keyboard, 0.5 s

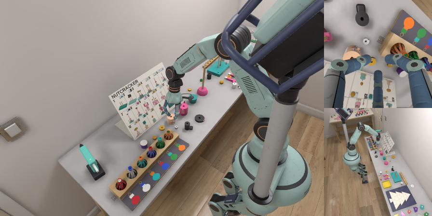R 12 840 803, -7 97 -22, -65 -21 -73, 31, tips 0 -23 147, 20 12 147, -20 12 146. Base. Camera 970, -4 70 71, 100 6 0

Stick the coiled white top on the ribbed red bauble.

> d10 f67 w7 i11 q8 l2
